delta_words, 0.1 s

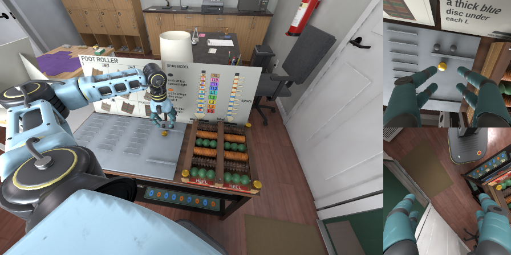R 396 285 -22, 0 100 0, -74 0 67, 112, tips 19 -66 131, 19 66 131, -19 66 131, -19 -66 131. L -122 448 426, 0 100 0, 100 0 -2, 36, tips 18 26 132, 19 -26 131, -19 -26 131, -19 26 131. Base. Head 33 49. Camera 548, 0 75 66, 100 0 0

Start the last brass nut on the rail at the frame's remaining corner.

R right 0 L left 9 down 31 near 15 ccw 11 close 1i500500500m500500500r500500500 B500500500
